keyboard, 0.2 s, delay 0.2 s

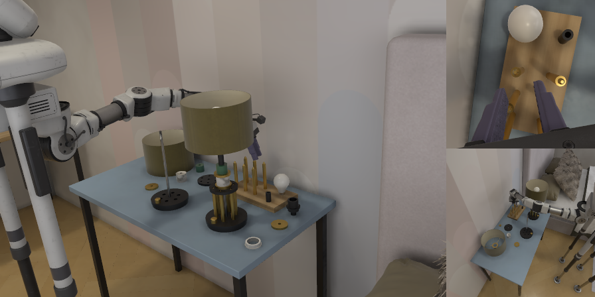R 76 637 1588, 30 95 -13, -39 0 -92, 32. Base. Camera 802, -3 35 94, 100 8 0

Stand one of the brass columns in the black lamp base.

> d1
